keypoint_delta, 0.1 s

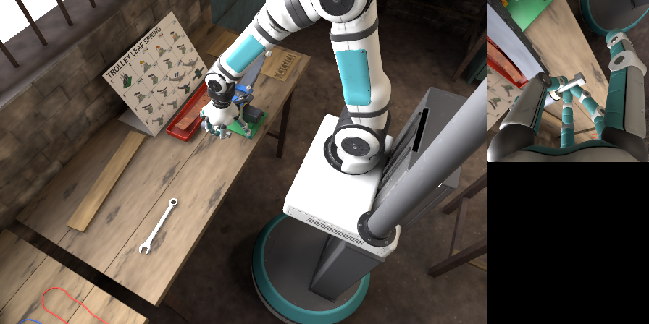R -76 878 673, -6 100 3, -45 0 -89, 9, tips 0 -14 146, 89 -29 145, 7 10 146, -7 9 146, -89 -29 145. Base. Camera 1923, 0 85 53, 100 0 0

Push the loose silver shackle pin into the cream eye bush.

R500500500502500504498500496t500499500i500500500m501501500r499501500l500500500 B500500500
